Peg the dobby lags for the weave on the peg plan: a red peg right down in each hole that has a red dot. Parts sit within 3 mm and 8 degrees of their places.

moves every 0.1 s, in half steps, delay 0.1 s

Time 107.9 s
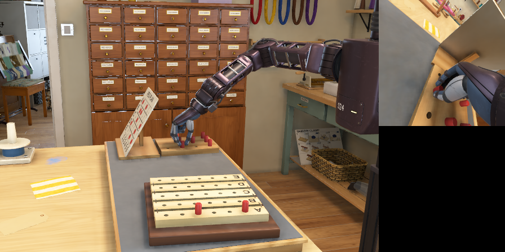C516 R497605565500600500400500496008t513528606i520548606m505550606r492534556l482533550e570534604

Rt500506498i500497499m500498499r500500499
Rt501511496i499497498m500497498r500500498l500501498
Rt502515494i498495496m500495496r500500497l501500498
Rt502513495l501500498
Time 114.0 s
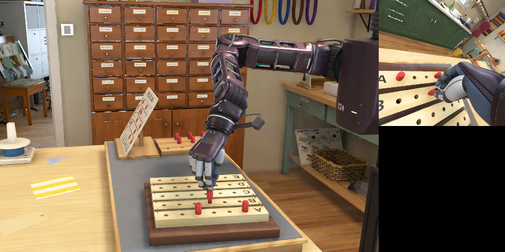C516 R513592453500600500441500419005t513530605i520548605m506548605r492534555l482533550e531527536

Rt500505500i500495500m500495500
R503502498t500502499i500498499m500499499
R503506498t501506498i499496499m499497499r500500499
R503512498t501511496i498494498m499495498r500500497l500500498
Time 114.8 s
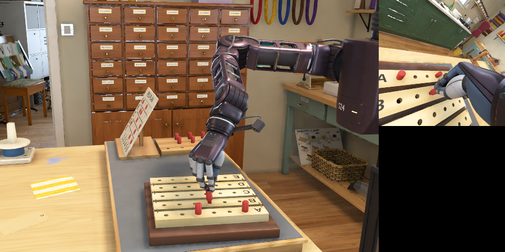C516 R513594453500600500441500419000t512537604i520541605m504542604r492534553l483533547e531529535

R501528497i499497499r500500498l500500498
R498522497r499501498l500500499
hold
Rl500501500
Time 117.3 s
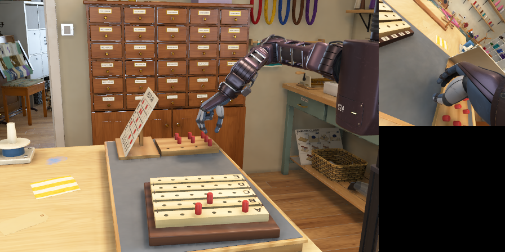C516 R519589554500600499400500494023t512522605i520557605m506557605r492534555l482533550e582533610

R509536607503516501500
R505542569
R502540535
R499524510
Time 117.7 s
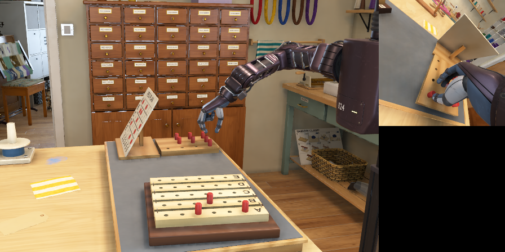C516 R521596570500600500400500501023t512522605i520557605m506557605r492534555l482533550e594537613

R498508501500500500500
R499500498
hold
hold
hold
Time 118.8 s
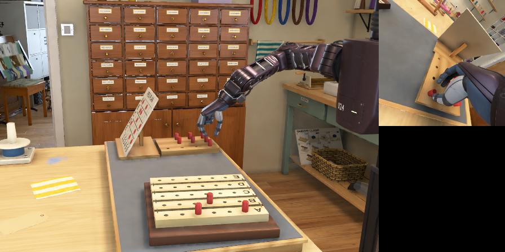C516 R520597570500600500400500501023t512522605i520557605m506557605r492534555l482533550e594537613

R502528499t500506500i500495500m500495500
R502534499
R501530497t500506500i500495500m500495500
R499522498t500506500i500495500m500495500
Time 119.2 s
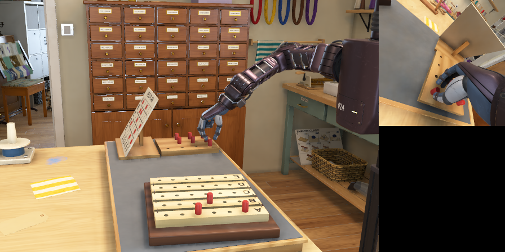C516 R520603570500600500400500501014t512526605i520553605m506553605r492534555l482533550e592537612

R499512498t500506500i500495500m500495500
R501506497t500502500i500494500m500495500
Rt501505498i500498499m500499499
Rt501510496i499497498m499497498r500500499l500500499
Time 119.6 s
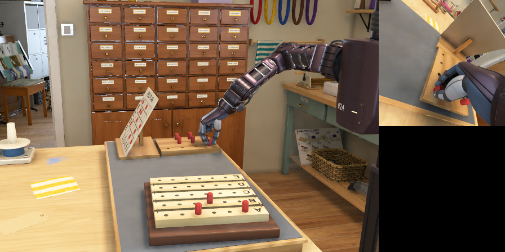C516 R520605570500600500400500501008t512528606i520548606m506549606r492534555l482533550e591537612

Rt502515495i499497498m499495497r500500497l500500498
Rm499493497
R502488499t501511496m500492496l501500498
R502472499t500510496i499496498r500500498l501501498
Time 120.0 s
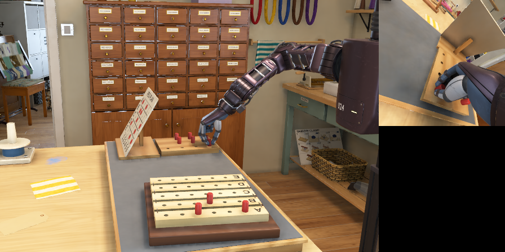C516 R520605570500600500400500501005t513532604i520548605m504551606r492533552l482533548e591537612

R500450486500494500500r500500498
R499430462500484500500m500493497r500500498l500500498
R500428428500474500500
R500444395502468499500t499511496i499496499r500500498l500500498
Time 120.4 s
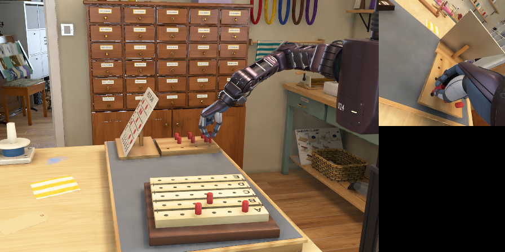C516 R520594566500600500400500494005t513531604i520548604m505550605r492533550l482534545e591536612

R500470373502464499500
R499486361500464500500
R501494360500462500500
R503498359499462498500r500501499l500501499
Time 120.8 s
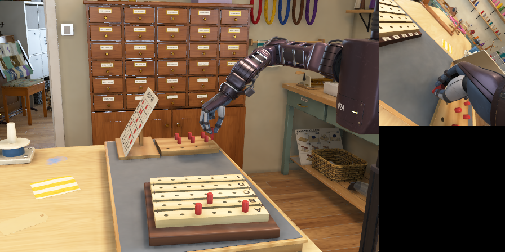C516 R520588541500600501404500470005t513531604i520548605m505550605r492533549l482534544e571531605

R502500362499464498500
R502500362498464501500
R502498362498462501500
R501500365498462501500r500501499e418490401
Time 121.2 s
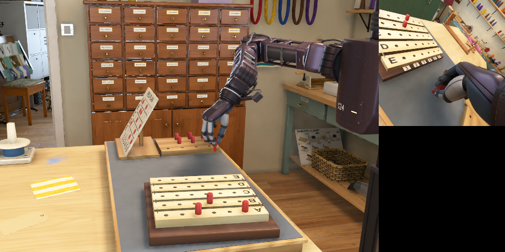C516 R521588513500600501415500447005t513531604i520548605m505550605r492534548l482535543e551529588

R502500362500462500500e424488397
R503500364500464500500e435490387
R503498364498464501500e447492387
R503500364498462501500
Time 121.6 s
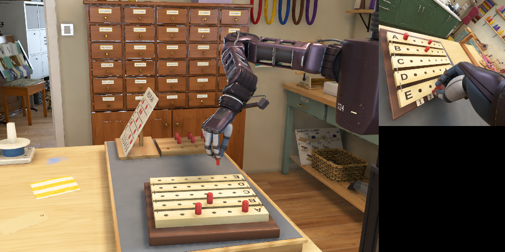C516 R521589486500600501432501427005t513531604i520548605m505550605r492535547l482535543e537526565

R502504369498468501500
R502510376498480501500
R502516402498490501500
R502522434
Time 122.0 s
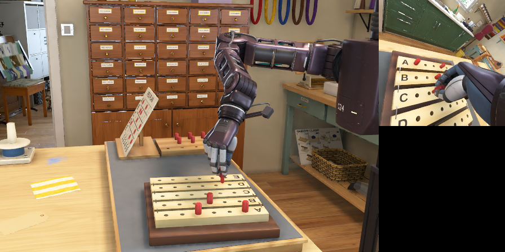C516 R522591458500600501448501415005t513531604i520548605m505550605r492535547l482535543e531528543

R501518466t499510497m500492496r499501500
R501510487
R501502497
hold
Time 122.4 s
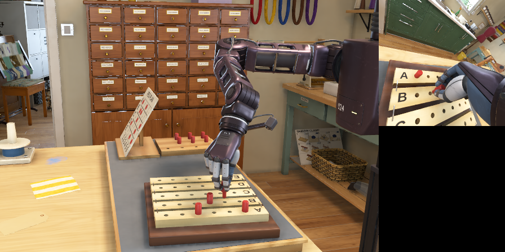C516 R522593454500600500448500415006t512531604i520547605m505550605r491536547l482535543e531530539

hold
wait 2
R503500501
R506500501
hold
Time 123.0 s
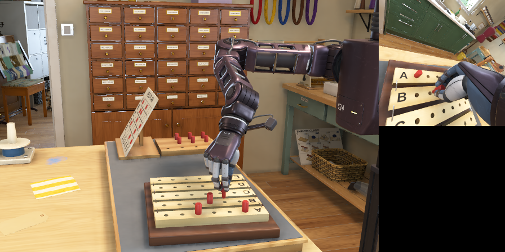C516 R521593454500600500448500415006t512531604i520547605m505550605r491536547l482535543e531531539

hold
hold
R501506497
R502514496
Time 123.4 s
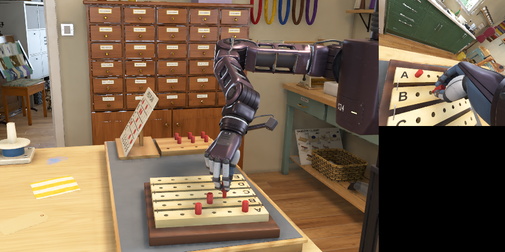C516 R522593454500600500448500415006t512531604i520547605m505550605r491536547l482535543e531531539

R503518498
R503518498
R502516499
R502514499
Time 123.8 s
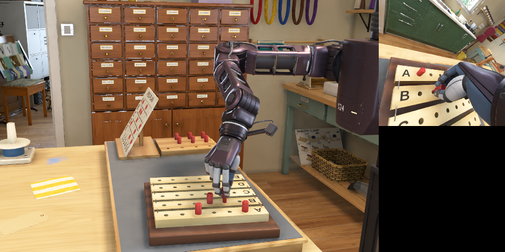C516 R522597454500600500448500415005t512530604i520547605m505550605r491536547l482535543e531533538

R502512499
hold
R502508499502500499500
hold
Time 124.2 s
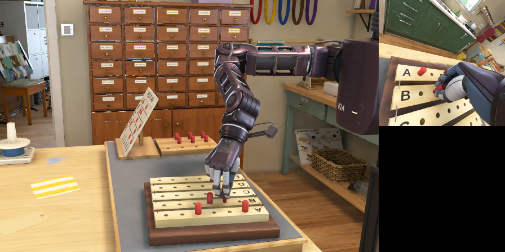C516 R522597454500600500448500415005t512530605i520547604m505550605r491536547l482535543e531534538

hold
R500500500t500506498i500499500m500496499
R500496500t501500500i500499500m500499500
R500486500t500498500i500502500m500502500
R502478499t500496500i500504500m500504500
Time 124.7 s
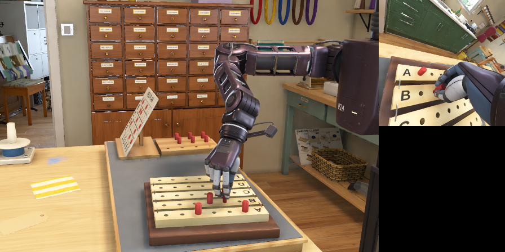C516 R522597454500600500448500415008t512529605i520548605m505551605r491536547l482535543e531533538

R502470499
R501472497m500501500
R501482497t500498500i500501500m500499500r500499502l500499502
Ri500501500m500499500r501497503l500499504
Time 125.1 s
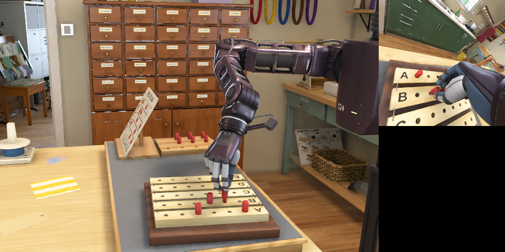C516 R522592454500600500448500415014t512526605i520551605m505554605r491536547l482535543e531530539

Ri500502500r500499505
R502498499t501506500i500496500m500495500r500499507l501499505
Ri500496500r500500505
Rt501506500m500495500
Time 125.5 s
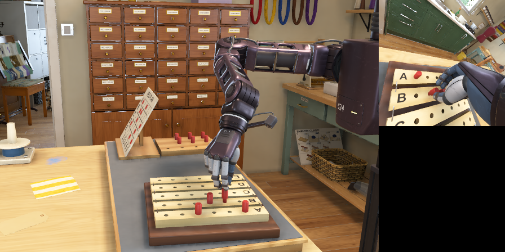C516 R522592454500600500448500415010t512527605i520550605m505550605r492533554l482533549e531530539

Rt500505500i499496500m500495500
Rt500505500i500496500m500495500
Rt500505500i500496500m500495500
Ri500495500
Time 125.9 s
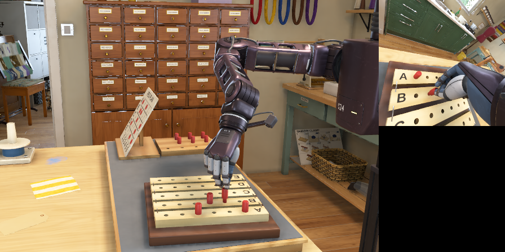C516 R521592454500600500448500415000t513534605i520546605m505544605r492534555l482533550e531530539

R503504498t500505498i499498499m500498499
R503508498t501510497i499496499m500495498r500501498l500500498
R502514499t500509497r500500497
R503520501t500506498i499498499m500497499
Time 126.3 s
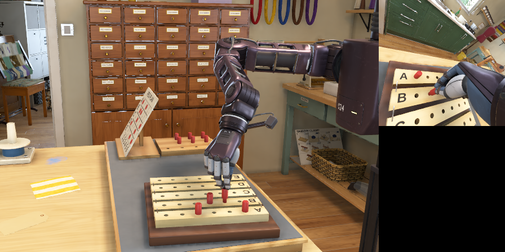C516 R521592453500600500448500415000t513536605i520543605m506542605r492534554l482533549e531530539

R503528501t501509497i499497499m499497499r500500498l500500498
R502532499m499497499r500501498
R501530497t501509497l500501498
R501526497
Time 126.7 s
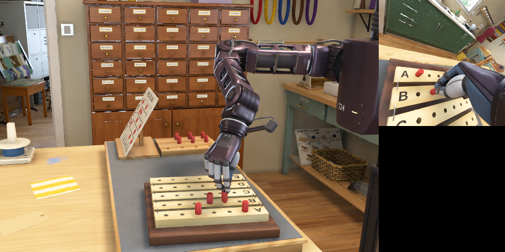C516 R522595454500600500448500415000t513536605i520543605m505540604r492534551l482533547e531533538

Rr500500499
hold
hold
R499502498
R497484507501502497500
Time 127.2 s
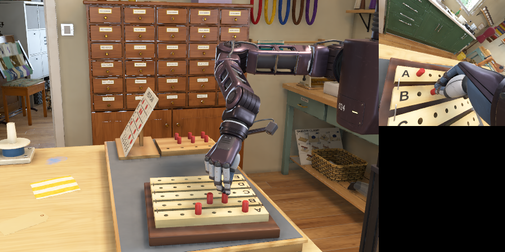C516 R522595454499600500448500415000t513536605i520543605m505540604r492534550l482534546e531532538

R490464540500512500500t500503498i500501499m500503500r500500501l501500501
R484454580500522500500t500493500i501509501m500510501r500499502l501499503
R478464615500532500500t500486500i501513501m500514500r500498503l500499503e517472602
R473482633500538500500t500486500i500511500m500512500r500499503l500500503e526482612
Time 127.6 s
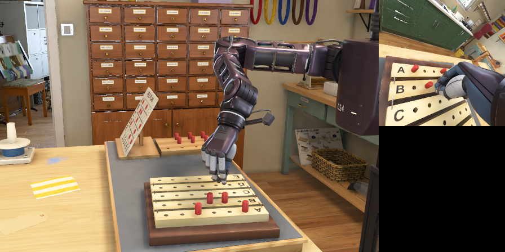C516 R519589464500600500439500420001t513534604i520548606m505547605r492534552l482533547e533527552

R472494639500540500500l500500502
R472500636502538499500
R472500636502538499500r500501501
R472500636502540499500
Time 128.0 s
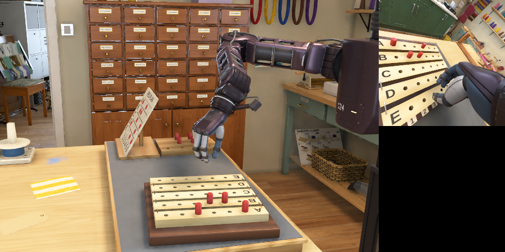C516 R512588496500600500418500442022t513522604i520556605m505557605r492533555l482533550e541527575

R471498637501540502500
R471498637501538502500e569502582
R470500640503540501500e571498575
R472500636502540499500
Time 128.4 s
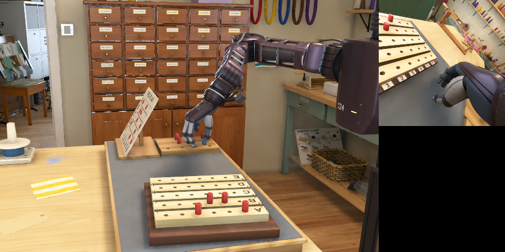C516 R507588520500600499407500463022t513522604i520557605m505557605r492534555l482533550e555528592

R471498637502540499500
R471500637500538500500
R471504637501538502500
R472512636503538501500
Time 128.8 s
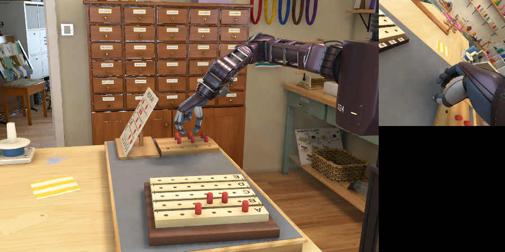C516 R500588549500600499400500490022t513522604i520557605m505557605r492534555l482533550e568531603

R475524625502528499500e538508521
R475534610502518499500
R482540574501508502500
R492540539
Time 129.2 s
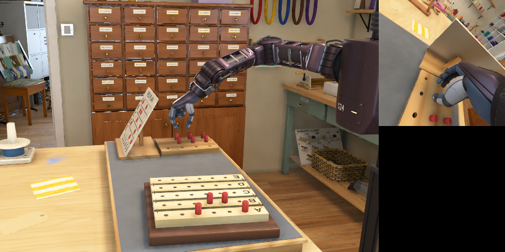C516 R495594574501600500400501508022t513522604i520557605m505557605r492534555l482533550e574533606

R499526513
hold
R501500497
hold
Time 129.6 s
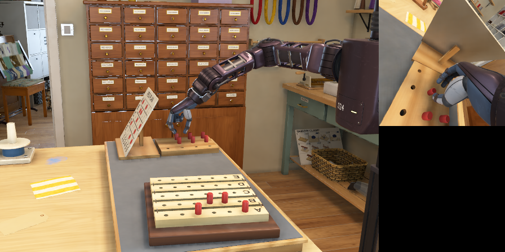C516 R494598576500600500400500508022t513522604i520557605m505557605r492534555l482533550e574534606

hold
hold
hold
R499498496
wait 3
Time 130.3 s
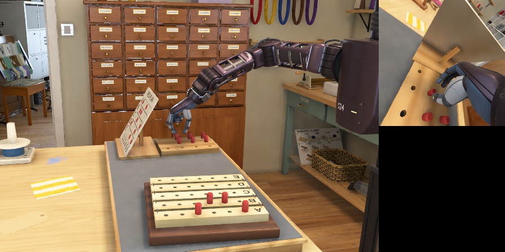C516 R494598576500600500400500508022t513522604i520557605m505557605r492534555l482533550e574533606

R502512496
R502524496t500504500i500495500m500496500
R502532499
R502530499i500495500m500496500
R502522499t499503500i500495500m500496500
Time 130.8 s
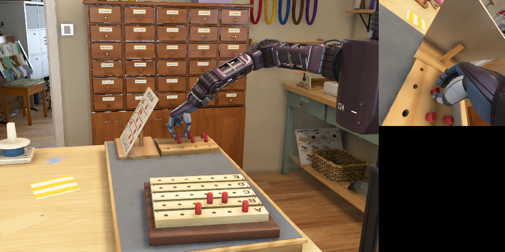C516 R494603576500600500400500508014t513526604i520552605m505553605r492534555l482533550e573535605

R501512497i500495500m500496500
Rt500503500i500495500m500496500
Rt500503500i500494500m500496500
Rt500499500i499496500m501500500
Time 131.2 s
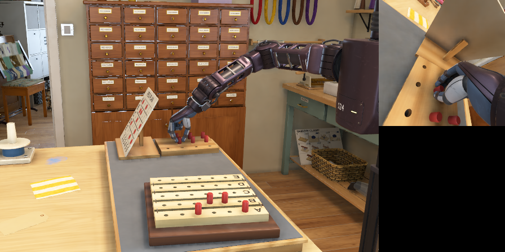C516 R494605576500600500400500508009t512527604i521547606m505549605r492534555l482533550e572535605

R502500499t500504499i499498499m500498499
Rt501509497i498497498m500497498r500500498l500500498
Ri499498498
Ri499496498m500496498r500500497l501500498
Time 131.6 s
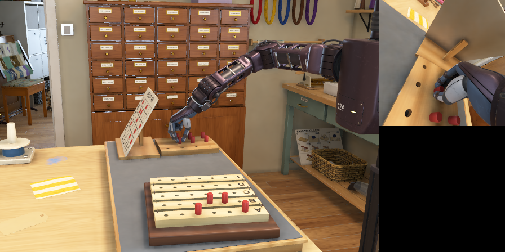C516 R494605576500600500400500508007t513528604i520546605m505549605r492534554l482533549e572535605

Rt501507498m500495498l501500498
R502500499r500500498
Ri499496499r500500498l500500498
hold
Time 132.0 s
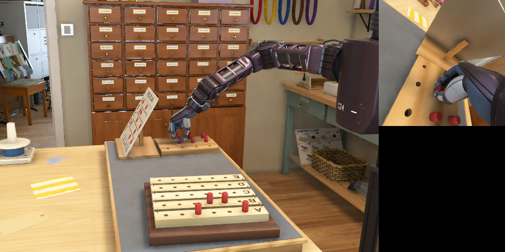C516 R494605576500600500400500508006t513528604i520546605m505549605r492534551l483533547e572535605

Rt500508498r500500498l500500498
Rr500500498
R502490499l500501498
R502472499r499501498
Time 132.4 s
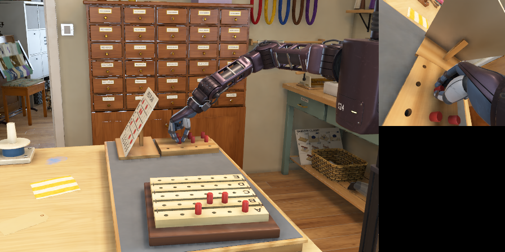C516 R494605576500600500400500508006t513528604i520546605m505549605r492534549l482533544e572535605

R502450484500496500500i499495498m499494498
R503428462500490500500t500509497l500501499
R503428428500482500500r500501499
R503444395500476500500t501510497
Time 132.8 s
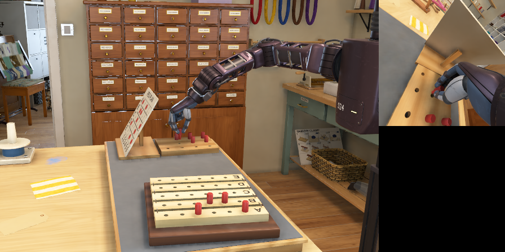C516 R495593569500600500400500502006t512529604i520545605m505548605r491535547l482535543e573533606

R501468375502474499500r500501500e448478469
R500484363502472499500t501510497m500494497r500501500e432480456
R496492361500472500500e430480448
R494498360497472499500
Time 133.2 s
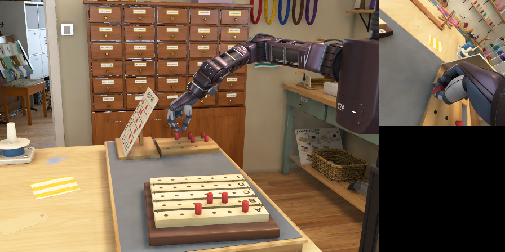C516 R494588543500600501401500483005t513529604i520545605m505548605r492536547l482535543e560529597

R491500364499474498500
R490500365500474500500
R488500362500472500500
R488498362498472501500
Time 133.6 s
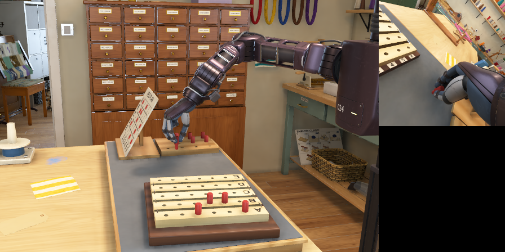C516 R492588516501600501406501465005t513529604i520545605m505548605r492536547l482535543e546527582

R489498364498474501500
R488498366498474501500
R488500366500472500500e458498396
R487500365498472501500
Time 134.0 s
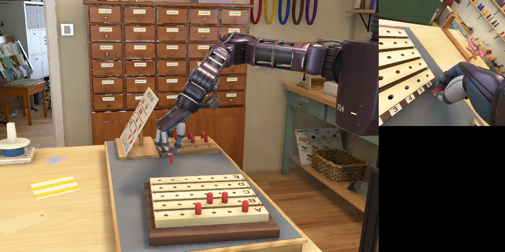C516 R489588486501600501416501446005t513529604i520545605m505548605r492536547l482535543e535528561

R488506369498478501500
R489512378498486501500
R493516402499492503500
R497520435
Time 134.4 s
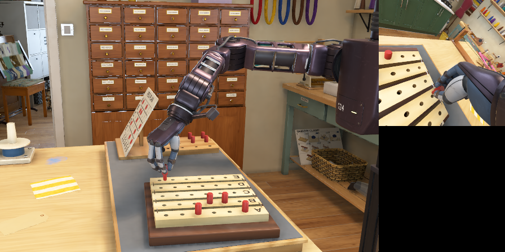C516 R487591465501600500421501438005t513529604i520545605m505548605r492536547l482535543e531531540

R500518467
R499510488
hold
Rt500511497
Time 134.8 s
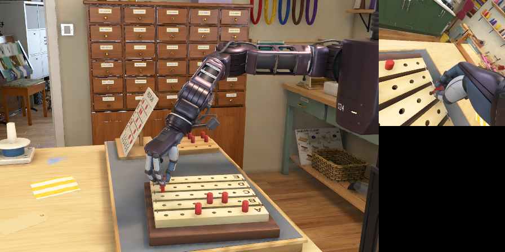C516 R487593460500600500422500438005t513529604i520545605m505548605r492536547l482535543e531533535

hold
R502502499
R501508497
R501514497
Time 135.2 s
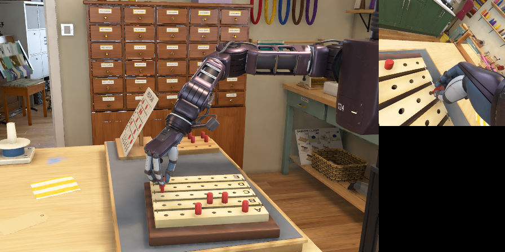C516 R486594460500600500422500438005t512529604i520545605m505549605r492536547l482535543e531533535

R501516497
R502516499
R503516498
R502516499
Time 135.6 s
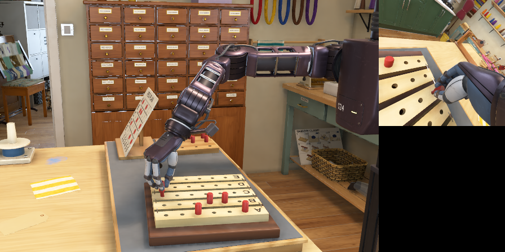C516 R486597460500600500422500438005t512529604i520545605m505549605r492536547l482535543e531535535

R502512499
hold
hold
R502502499t500505499i500499500m500496499
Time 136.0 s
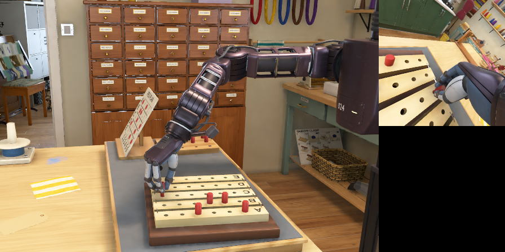C516 R486598460500600500422500438005t512529604i520545605m505548605r492536547l482535543e531535534

R502496499t499500500i500499500m500499500
R502488499t500498500i500502500m500502500
R502478499t500496500i500504500m500504500
R503470501
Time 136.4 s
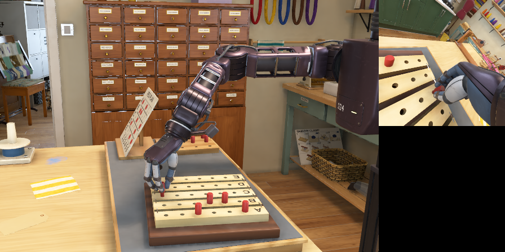C516 R486595460500600500421500438012t512526604i520548605m505552605r492536547l482535543e531534535

R503470501m500502500
R503482501t501500500i500504500r500498502l500498502
Ri500504500r500498505l500499505
Rm501501500r500498505l500499503
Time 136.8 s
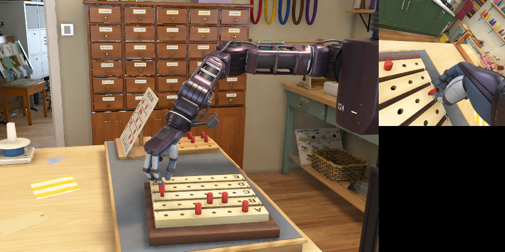C516 R486592460500600500422500438015t512525604i520552605m505553605r492534549l482533545e531532535

Rt500506500i500495500m501495500r500500506l501500505
R502498499i499495500
Rt500505500i499494500m500495500
Rt500505500i500494500m500494500l500500501
